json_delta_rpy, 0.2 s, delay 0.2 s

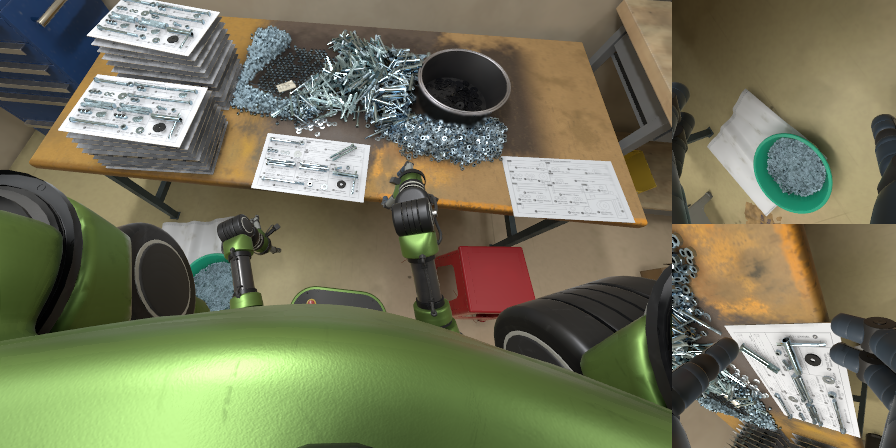R 472 -124 883, 47 12 -87, -86 28 -43, 65, tips 0 -41 141, 12 40 142, -12 40 142. L 358 299 640, 48 14 -87, -62 -65 -45, 126, tips 0 75 145, 12 -74 147, -12 -74 147. Camera 87 6 1533, 36 4 -93, 11 -99 0

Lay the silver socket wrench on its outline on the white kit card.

{"done": true}
